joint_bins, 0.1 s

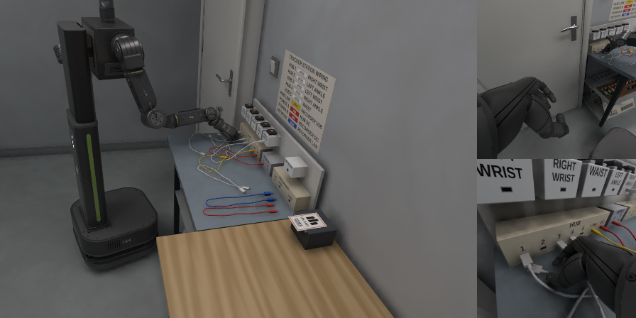R joints 8 18 -5 83 -14 -50 94, 574 -342 12, 54 22 -81, 38 -92 0, 7, tips 13 25 104, 13 53 105, 5 37 62, -8 34 56, -18 33 50. L joints -49 39 44 131 93 -69 -8, 272 317 180, -14 -51 -85, -97 26 0, 15, tips 14 -20 90, 14 -58 91, 6 -37 62, -8 -34 56, -18 -33 50. Torso joints 781. Base. Camera -400 -1719 843, 52 70 -49, 83 -54 10

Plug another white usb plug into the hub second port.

129 129 128 127 130 129 127 23 128 128 128 128 128 128 128 128 128 128 128 128 128 128 128 128 128 128 128 128 128 128 46 128 128 128 128 128 128 128 128 128 128 128 128 128 128 128 128 128 128 128
